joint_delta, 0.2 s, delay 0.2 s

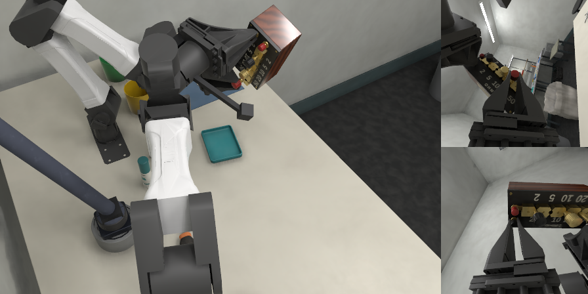R joints 72 -7 112 -32 140 -94, 327 18 404, 92 35 18, 11 22 -97, 11. L joints 29 -22 155 -59 66 93, 305 38 291, 57 -78 26, 21 -17 -96, 14. Camera 14 -513 831, 28 59 -76, 90 -44 -1

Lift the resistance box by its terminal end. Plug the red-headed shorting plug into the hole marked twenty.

R500500500500500500490 L491508493497490505490
